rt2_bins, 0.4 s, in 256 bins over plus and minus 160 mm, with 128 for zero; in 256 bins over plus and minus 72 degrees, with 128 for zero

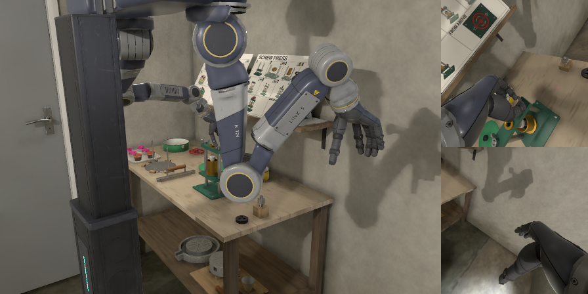R 341 -354 405, 0 0 -100, 100 0 0, 96, tips 15 -12 123, 21 106 124, 4 106 125, -13 107 122, -28 104 102. L 517 385 240, 0 0 -100, -88 47 0, 7, tips 26 -32 124, 15 -63 126, 7 -45 63, -10 -42 56, -22 -42 51. Base. Camera -363 -814 656, 57 77 -28, 80 -60 -1

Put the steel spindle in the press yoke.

0 128 128 128 128 128 128 0 128 128 128 128 128 128 128 128 128 128 128 128 128 128 128 128 90 133 130 132 156 178 120 139 128 128 116 128 128 130 136 128 129 133 129 130 133 128 128 128
